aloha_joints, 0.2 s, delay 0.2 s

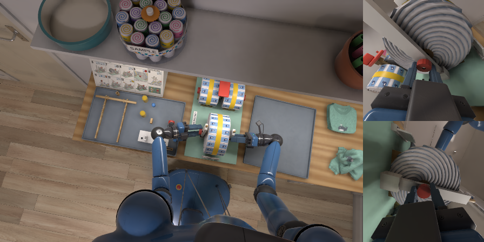R joints 14 10 62 81 -108 134, 433 -86 125, -11 99 -5, -44 0 90, 35. L joints 16 -7 89 75 -85 -148, 442 95 119, 32 -91 -26, -65 -1 -76, 34. Torso joints 837. Base. Camera 208 147 1312, 22 4 -98, 19 -98 0
[0.277, -0.123, 1.561, 1.316, -1.478, -2.587, 0.36, 0.240, 0.168, 1.089, 1.411, -1.884, 2.335, 0.37, 0.837, 0.000, 0.000, 0.000]

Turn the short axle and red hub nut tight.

[0.283, -0.136, 1.546, 1.368, -1.451, -2.753, 0.28, 0.239, 0.190, 1.028, 1.446, -1.912, 2.792, 0.29, 0.837, 0.000, 0.000, 0.000]
